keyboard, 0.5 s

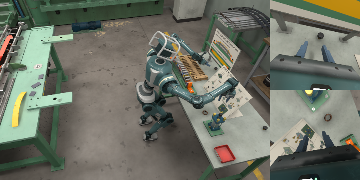R 724 1180 978, -1 100 0, -97 -1 26, 48. L 810 1309 1612, 83 56 4, 9 -7 -99, 48. Base. Camera 2229, -1 73 68, 100 1 0

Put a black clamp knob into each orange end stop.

R> d12 r4 s20 e2 L> d29 f7 s10 i4 e7 l3
